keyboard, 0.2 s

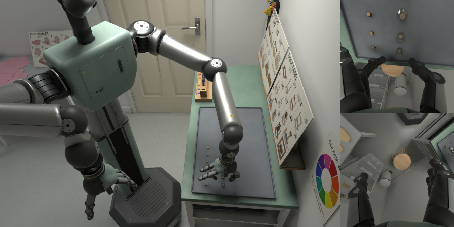R -267 691 358, 0 100 0, 72 0 70, 126, tips 0 -75 145, 23 74 147, 0 74 147, -23 74 147. L 115 1034 596, -7 100 1, 98 7 -16, 48, tips 0 33 144, 23 -100 131, 0 -32 146, -23 -102 129. Base. Camera 1114, -9 70 71, 99 12 0

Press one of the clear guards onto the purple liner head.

L> f1 s2
